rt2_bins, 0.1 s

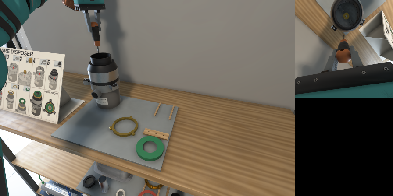R 775 98 350, 0 0 -100, -86 51 0, 31. Base. Camera 146 -328 461, 80 23 -55, 28 -96 0

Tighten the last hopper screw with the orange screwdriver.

0 130 119 128 128 128 161 205 128 128 128
